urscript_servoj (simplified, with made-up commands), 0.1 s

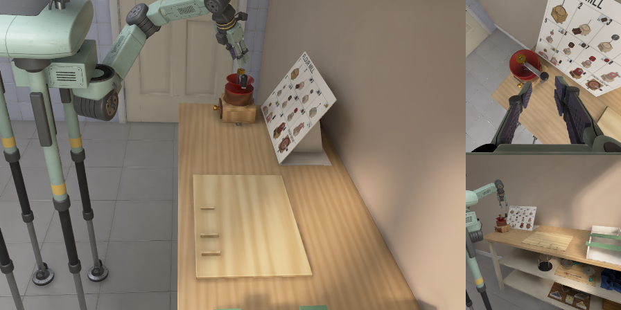R joints -69 118 59 101 84 107 -74, 699 134 1152, 36 31 -88, 61 -79 -3, 41. Torso joints 615. Base. Camera 487 -1272 1710, 13 81 -57, 99 -10 8
servoj([-1.2054, 2.0629, 1.0261, 1.7625, 1.4663, 1.8697, -1.2980])
rq_move(167)
set_torso([0.615])
set_base([0.000, 0.000, 0.0000])

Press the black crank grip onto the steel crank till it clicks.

halt
